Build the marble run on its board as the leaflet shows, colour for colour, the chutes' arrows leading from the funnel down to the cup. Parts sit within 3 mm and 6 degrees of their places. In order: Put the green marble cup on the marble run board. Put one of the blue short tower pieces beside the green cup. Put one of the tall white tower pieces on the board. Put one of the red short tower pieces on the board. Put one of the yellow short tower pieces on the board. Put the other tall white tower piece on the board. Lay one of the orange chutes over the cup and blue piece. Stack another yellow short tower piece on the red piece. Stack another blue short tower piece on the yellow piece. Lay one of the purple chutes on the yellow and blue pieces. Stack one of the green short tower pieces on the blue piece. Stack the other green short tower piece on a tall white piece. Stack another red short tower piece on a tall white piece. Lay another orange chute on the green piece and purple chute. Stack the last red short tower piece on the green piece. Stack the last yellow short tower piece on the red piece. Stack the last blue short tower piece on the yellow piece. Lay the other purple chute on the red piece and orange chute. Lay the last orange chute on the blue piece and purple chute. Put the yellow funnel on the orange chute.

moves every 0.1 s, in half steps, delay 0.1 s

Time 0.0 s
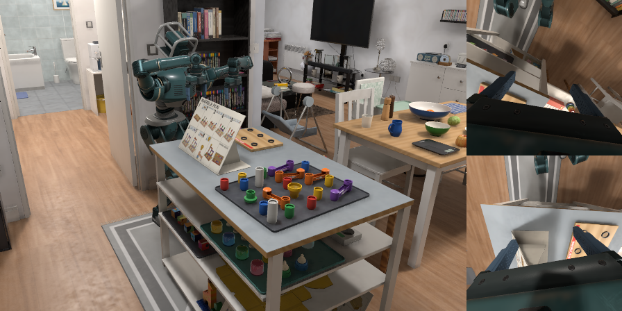C522 R449633800500600501568499573110e375592792 L500650879500600499568501573110e522607950

hold
R500496500 L500496500
R500488500e500488500 L500488500e500488500
R500478500e500476500 L500476500e500476500
R500468500e500466500 L500466500e500466500
R500458500e500460500 L500458500e500460500
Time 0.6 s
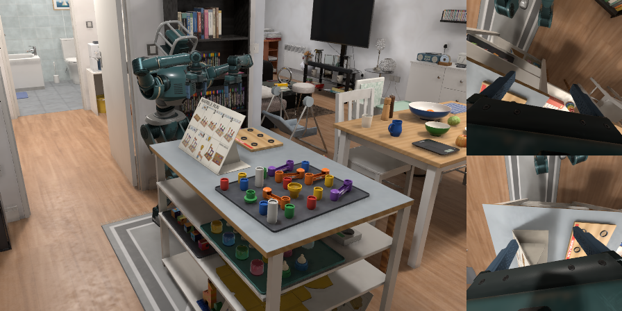C522 R449628800500600501568499573110e375587792 L500645879500600499568501573110e522603950

R500448500e501454502 L500448500e499454498
R500450500e501456502 L500450500e500454500
R500456500e500458500 L500456500e500458500
R500460500e500460500 L500460500e500460500
R500462500e500460500 L500464500e500460500
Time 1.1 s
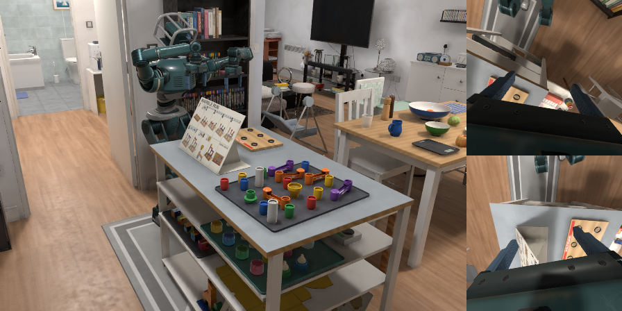C522 R449615800500600501568499573110e375575792 L500632879500600499568501573110e522591950

R500460500e500460500 L500462500e500460500
R500458500e500460500 L500458500e500460500
R500462500e500462500 L500460500e500462500
R500462500e500462500 L500462500e500462500
R500464500e500462500 L500464500e500462500
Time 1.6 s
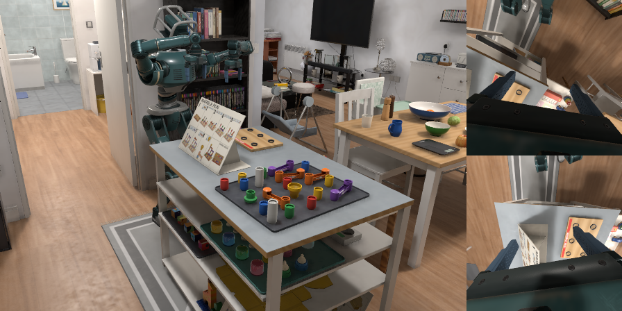C522 R449605800500600501568499573110e375564792 L500622879500600499568501573110e522580950

R500462500e500462500 L500464500e500462500
R500462500e500462500 L500462500e500462500
R500460500e500462500 L500460500e500462500
R500464500e500462500 L500464500e500462500
R500462500e500462500 L500464500e500462500
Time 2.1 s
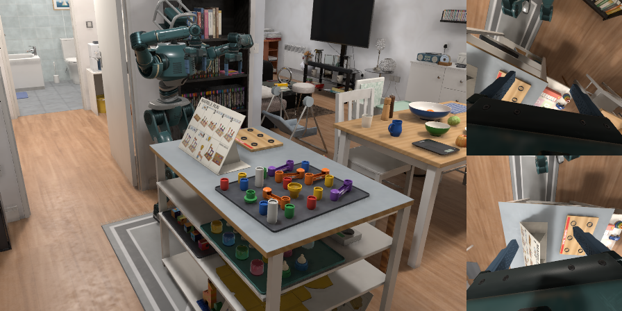C522 R449594800500600501568499573110e375554792 L500611879500600499568501573110e522569950

R500464500e500462500 L500462500e500462500
R500468500e499464498 L500466500e500464500
R500476500e499468496 L500476500e503468501
R500486500e499480498 L500488500
hold
